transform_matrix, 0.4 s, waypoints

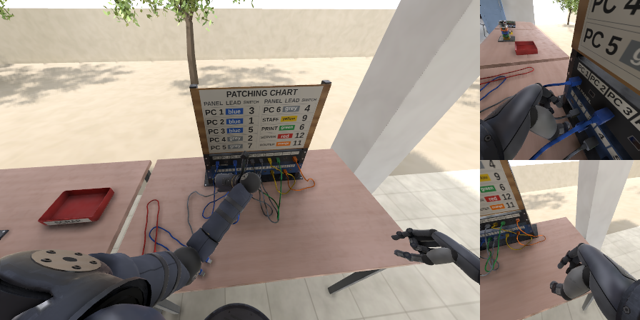R 444 -332 995, 9 64 -77, 99 -14 0, 17, tips 15 24 124, 15 70 125, 6 43 74, -10 40 66, -21 39 60. L 577 262 903, 62 22 -75, 34 -94 0, 19, tips 15 -24 124, 15 -72 125, 7 -44 74, -10 -40 65, -22 -40 58. Base. Head 20 42. Camera 128 27 1471, 70 25 -67, 34 -94 0
right matrix: 0.113 0.990 0.090 0.444 0.757 -0.144 0.637 -0.332 0.644 -0.004 -0.765 0.995; gripper: 0.017; thumb: 0.015 0.024 0.124; index: 0.015 0.070 0.125; middle: 0.006 0.043 0.074; ring: -0.010 0.040 0.066; little: -0.021 0.039 0.060
left matrix: 0.709 0.338 0.618 0.577 0.256 -0.941 0.221 0.262 0.657 0.002 -0.754 0.903; gripper: 0.019; thumb: 0.015 -0.024 0.124; index: 0.015 -0.072 0.125; middle: 0.007 -0.044 0.074; ring: -0.010 -0.040 0.065; little: -0.022 -0.040 0.058
base: 0.000 0.000 0.000
head: 0.348 0.732

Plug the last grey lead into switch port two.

right matrix: 0.113 0.990 0.090 0.444 0.758 -0.144 0.637 -0.332 0.643 -0.004 -0.766 0.995; middle: 0.006 0.044 0.074
left matrix: 0.747 0.036 0.664 0.561 0.027 -0.999 0.024 0.257 0.664 0.000 -0.747 0.924; thumb: 0.015 -0.024 0.125; middle: 0.007 -0.044 0.073; ring: -0.010 -0.041 0.065; little: -0.021 -0.040 0.058
